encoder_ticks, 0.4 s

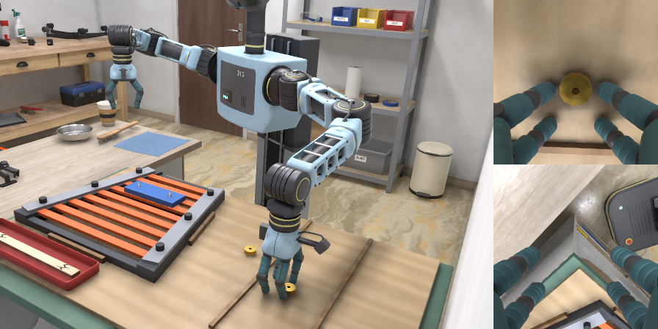R joints 111 64 -93 118 -74 100 75, 400 -239 198, 0 0 -100, -94 34 0, 60, tips 19 -38 131, 19 38 131, -19 37 131, -19 -38 131. L joints 82 83 -92 67 -87 80 11, 414 615 27, 0 0 -100, 89 46 0, 35, tips 19 26 131, 19 -25 131, -19 -26 131, -19 26 131. Torso joints 659. Base. Camera 914 1172 587, -54 -75 -38, -82 57 4
3316,2779,990,3395,1206,3182,2903,60,19,-38,131,19,38,131,-19,37,131,-19,-38,131,2983,2991,999,2812,1055,2961,2178,35,19,26,131,19,-25,131,-19,-26,131,-19,26,131,659,0,0,2048

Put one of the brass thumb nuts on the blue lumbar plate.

3316,2779,990,3395,1206,3182,2904,60,19,-38,131,19,38,132,-19,38,131,-19,-38,131,2981,2992,999,2815,1056,2959,2178,26,19,21,131,19,-21,131,-19,-21,131,-19,21,131,659,0,0,2048
